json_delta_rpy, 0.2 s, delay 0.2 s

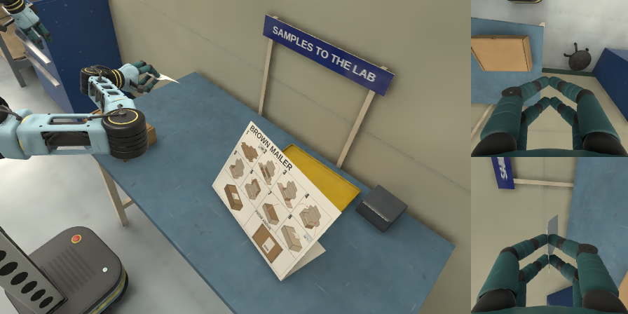R 560 -145 337, 94 0 -34, -34 0 -94, 0, tips 18 -8 129, 19 5 128, -19 5 128, -19 -7 129. L 403 256 364, 28 0 -96, 0 100 0, 0, tips 19 6 130, 19 -7 131, -19 -6 130, -19 8 130. Base. Camera 1 -931 956, 55 40 -73, 64 -77 6

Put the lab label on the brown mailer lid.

{"right": {"position": {"x": -0.4, "y": -0.1, "z": 0.2}}, "left": {"position": {"x": -0.4, "y": -0.1, "z": 0.1}}, "base": {"forward": -1.0, "left": 2.1, "turn_left": 0.0}}
